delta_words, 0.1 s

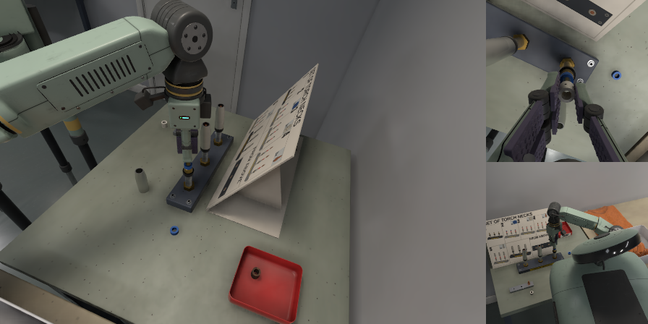R -72 372 381, 0 100 1, 13 1 -99, 16. Base. Camera 526, 10 71 70, 99 -14 0

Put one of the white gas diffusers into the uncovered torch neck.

R down 4 close 4 B500500500
